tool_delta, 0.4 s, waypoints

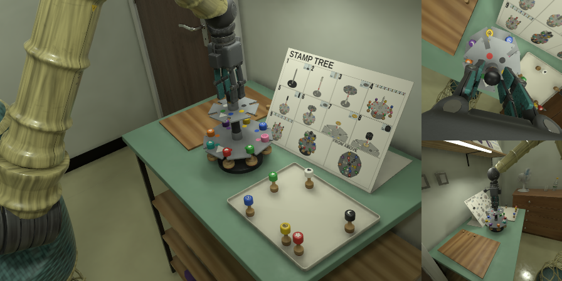R -26 541 1078, 0 100 -1, 71 0 -70, 39. Base. Camera 779, -8 54 84, 99 15 0

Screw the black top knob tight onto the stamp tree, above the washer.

R499501501500500403500
